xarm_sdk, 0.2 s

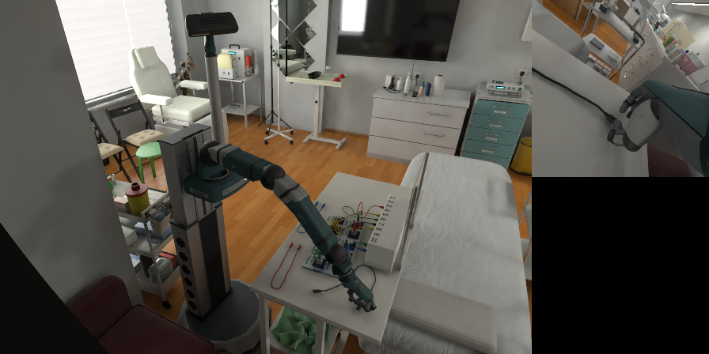R 798 -70 862, 0 2 -100, 99 -14 0, 9, tips 18 30 107, 18 64 108, 6 43 74. Base. Camera 1026 -962 1915, -51 71 -49, 82 57 -3
arm.set_servo_cartesian([798.3, -70.3, 862.3, 180.0, -1.0, 82.0])
arm.set_gripper_position(78)
arm.move_thumb(17.7, 30.0, 106.7)
arm.move_index(18.0, 64.4, 108.0)
arm.move_middle(6.1, 43.2, 73.9)
base.move(0.0, 0.0, 0.0)

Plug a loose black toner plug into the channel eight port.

arm.set_servo_cartesian([797.5, -67.1, 844.2, 180.0, -2.6, 80.0])
arm.set_gripper_position(32)
arm.move_thumb(17.7, 35.0, 106.7)
arm.move_index(18.0, 59.4, 108.0)
arm.move_middle(6.1, 43.3, 74.0)
base.move(0.3, 0.0, 0.0)
